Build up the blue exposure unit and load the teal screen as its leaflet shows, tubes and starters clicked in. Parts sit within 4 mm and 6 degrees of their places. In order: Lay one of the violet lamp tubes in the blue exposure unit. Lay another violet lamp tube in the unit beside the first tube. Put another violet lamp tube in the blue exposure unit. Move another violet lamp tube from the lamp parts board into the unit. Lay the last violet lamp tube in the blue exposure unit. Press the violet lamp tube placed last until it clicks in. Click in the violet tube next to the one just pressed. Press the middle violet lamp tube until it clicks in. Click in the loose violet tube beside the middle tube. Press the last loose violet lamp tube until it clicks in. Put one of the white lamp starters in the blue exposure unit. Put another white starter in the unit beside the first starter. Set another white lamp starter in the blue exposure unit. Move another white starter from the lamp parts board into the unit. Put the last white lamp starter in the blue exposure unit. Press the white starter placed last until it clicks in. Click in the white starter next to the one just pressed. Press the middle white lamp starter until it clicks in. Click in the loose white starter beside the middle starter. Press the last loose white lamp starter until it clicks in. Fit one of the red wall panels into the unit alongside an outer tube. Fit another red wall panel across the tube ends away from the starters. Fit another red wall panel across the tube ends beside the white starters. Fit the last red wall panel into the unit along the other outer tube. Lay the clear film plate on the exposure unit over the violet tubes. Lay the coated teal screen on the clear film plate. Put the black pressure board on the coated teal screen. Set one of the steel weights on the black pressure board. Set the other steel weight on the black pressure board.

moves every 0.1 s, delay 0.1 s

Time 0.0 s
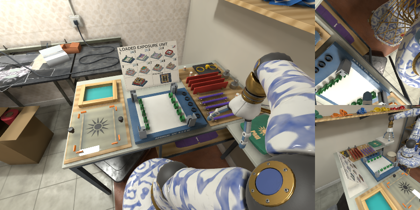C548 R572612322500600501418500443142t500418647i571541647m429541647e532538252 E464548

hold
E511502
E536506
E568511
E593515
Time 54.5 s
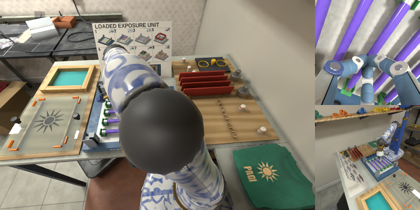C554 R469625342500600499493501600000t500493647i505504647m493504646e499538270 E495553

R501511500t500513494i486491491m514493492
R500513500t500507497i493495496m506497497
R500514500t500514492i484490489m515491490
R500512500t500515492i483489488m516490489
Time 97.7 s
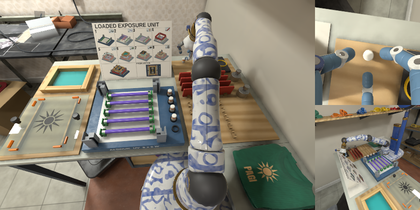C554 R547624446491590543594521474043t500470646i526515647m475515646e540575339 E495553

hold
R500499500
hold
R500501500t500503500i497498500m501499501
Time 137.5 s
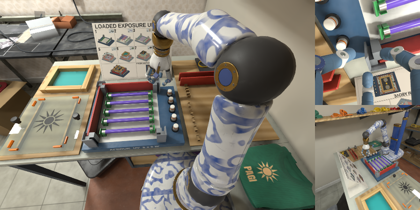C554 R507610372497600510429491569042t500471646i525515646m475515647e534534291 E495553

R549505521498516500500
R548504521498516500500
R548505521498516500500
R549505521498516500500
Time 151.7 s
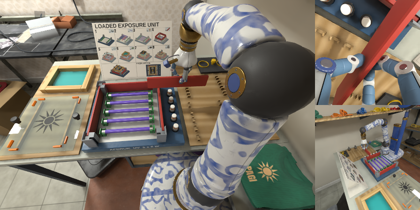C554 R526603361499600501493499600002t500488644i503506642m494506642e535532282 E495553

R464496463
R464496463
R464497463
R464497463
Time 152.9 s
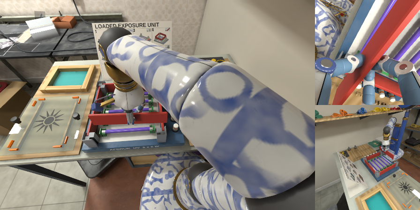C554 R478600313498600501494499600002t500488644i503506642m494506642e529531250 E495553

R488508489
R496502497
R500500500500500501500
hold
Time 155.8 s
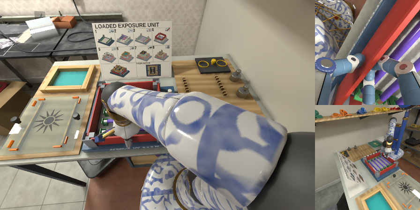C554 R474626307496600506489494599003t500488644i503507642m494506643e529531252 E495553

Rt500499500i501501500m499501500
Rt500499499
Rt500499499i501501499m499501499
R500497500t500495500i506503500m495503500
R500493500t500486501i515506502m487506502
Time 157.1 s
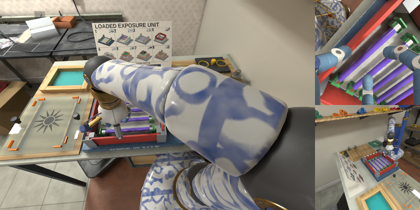C554 R463612312490599505465492593054t500464647i530518646m470518646e529530258 E495553

R474499512502482505500
R474498511502482506500
R474497511502482505500
R474498512503482505500
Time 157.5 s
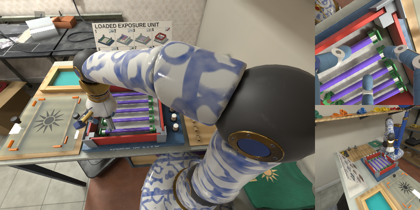C553 R451611318483598503441487580054t500464647i530518646m470518646e527531272 E495553

R474498512503483505500
R474498512503483506500
R474498512504483506500
R474498511504483506500e494509527
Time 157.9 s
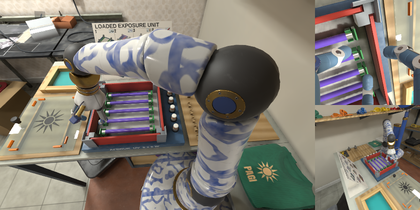C554 R440610323476597501423480560054t500464647i530518646m470518646e524533284 E495553

R474498511504483505500
R475498513504483506500
R474498512505483506500
R474499512505483506500
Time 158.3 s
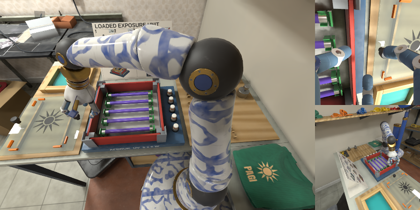C554 R428609328469595500411472536054t500464647i530518646m470518646e520537296 E495553

R474499512505483506500
R475500512506484506500
R475507511506485506500
R477516510505486505500
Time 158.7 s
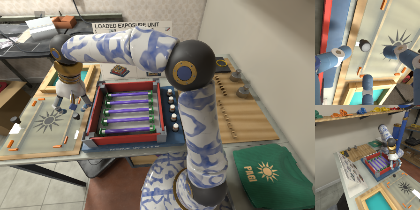C554 R416609334463593498408463510054t500464647i530518646m470518646e515543306 E495553

R486527506503491504500
R495532502
R500520500501500501500
R500507500
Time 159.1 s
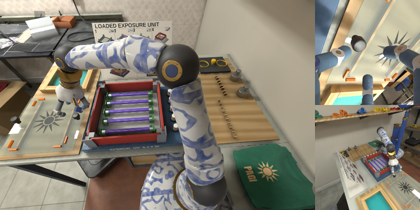C554 R410619337459591497409459495054t500465647i530518646m470518646e511549313 E495553

hold
hold
R500506499501500500500t500505500i496498500m503498500
R500513499
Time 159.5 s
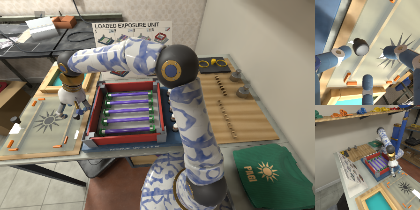C554 R409621337458591497409458495054t500465647i530518646m470518646e511549313 E495553

R500516499501500499500t500505500i496497500m503498500
R500515499502500499500t500505500i496497500m503498500
R500514499t500505500i496498500m503498500
R500513499501500500500t500505500i496498500m503498500
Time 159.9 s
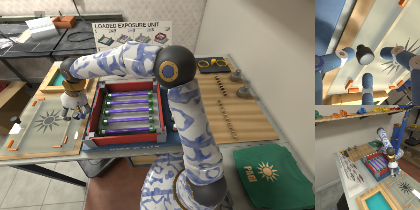C554 R409628336459591499409459493044t500471647i526515647m473516646e510550313 E495553

R500508499501500500500t500505500i496498500m503498500
Rt500505500i496498500m503498500
Rt500505500i496498500m503498500
Rt500505500i496498500m503498500
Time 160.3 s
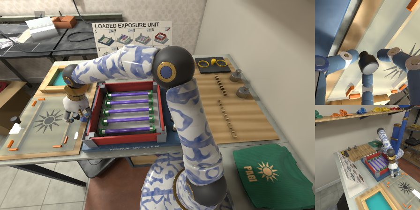C554 R409631336459591500409459493033t500477647i521512647m477513646e509550313 E495553

Rt500505500i496497500m503498500
Rt500501500i496497500m503498501
Ri500499500m503498501
Ri500500499m504498500
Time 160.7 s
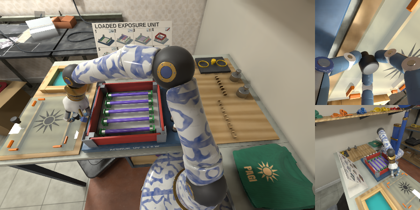C554 R409631336459591500409459493025t500481647i518510647m480511646e509550313 E495553

Rt500503499i497499499m502499499
R500499500500500501500t500520490i476486485m522487486
R501493501500500506500t500533479i462478469m536479470
R502485501499500512500t500535475i459477462m540478464
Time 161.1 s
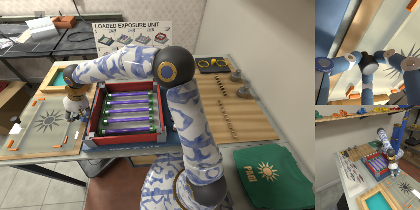C554 R409631336458591500410458493020t500483646i516509646m483509646e509550313 E495553

R503478501499500515500t500536473i457476457m543476458
R503474501499500517500t500537471i455473450m545474451
R502471501499500516500t500537470i454471444m546472445
R502468502499500515500t500535472i453470441m547471443
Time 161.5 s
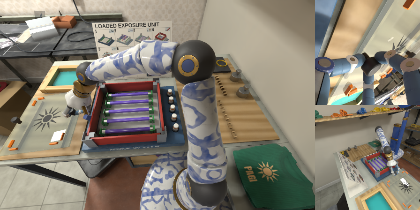C554 R410623336440580499420441493020t500488643i516512647m483512647e520547314 E495553

R503461501499499510500
R507459501
R517465502
R530474504499500504500
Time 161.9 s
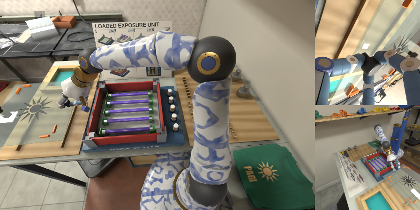C554 R412607336434575498425434493019t500487643i516511647m483512647e528544311 E495553

R539484505t500535474i452472441
R543492505
R544497505500500504500e544502497
R544497505e545505497
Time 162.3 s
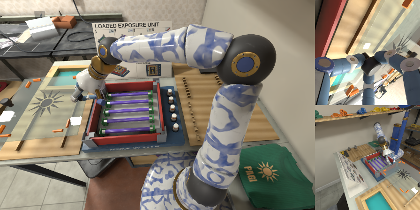C554 R429603338434575498425434493019t500487643i516511647m483512647e541541306 E495553

R544497505e543506495
R545497505e542508493
R545497505t500534475i452472440m546471443e542511492
R545497505499499504500e542513492
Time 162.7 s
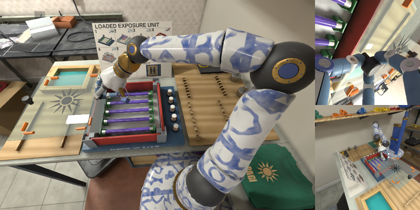C554 R448603340434575498425434494019t500487643i516511647m483512647e558542301 E495553

R545497505
R545497505
R545498505499500503500
R544498505
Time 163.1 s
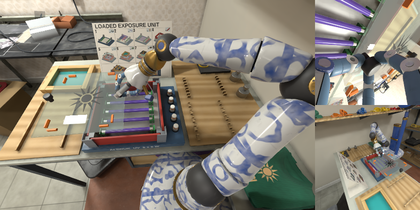C554 R467603342434575497426433494019t500487643i516511647m483512647e573546296 E495553

R545498505t500533476i452472439m546471442
R545498505
R545498505
R544498505
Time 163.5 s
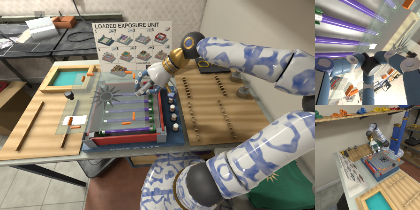C554 R486603343434575496425434495019t500487643i516511647m483512647e586552289 E495553

R541498505e523517486
R534499503499500504500e519515488
R520499502t500533477m547472441
hold
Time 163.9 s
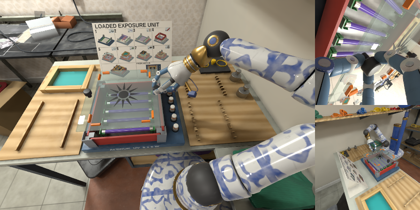C554 R502603345433574496426433495019t500487643i516511647m483512647e594557283 E495553

hold
hold
R501504499499501504500
R500510499t501532478i452472438
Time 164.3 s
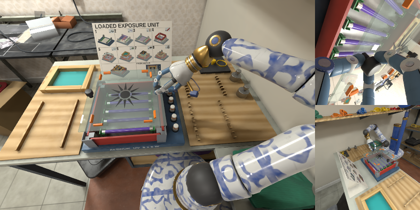C554 R502603345433574496426433496019t500487643i516511647m483512647e595558282 E495553

R500511499499501504500
R499511500498501503500
R500511500
R500512500499501502500
